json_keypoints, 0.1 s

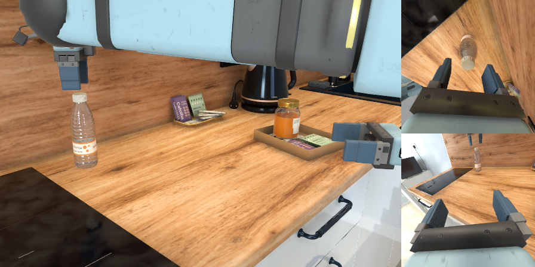R 440 234 125, 17 98 0, 98 -17 0, 94. L 610 786 207, 0 0 -100, 100 5 0, 64. Camera -207 532 366, 94 -3 -33, -3 -100 1
{"right": {"points": [419.5, 115.9, 125.4, 384.4, 243.9, 125.4, 496.2, 224.3, 125.4]}, "left": {"points": [610.4, 785.7, 327.1, 652.1, 787.7, 207.1, 568.5, 783.8, 207.2]}}

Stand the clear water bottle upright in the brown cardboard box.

{"left": {"points": [611.4, 779.7, 317.1, 653.0, 781.6, 197.0, 569.3, 777.8, 197.2]}}
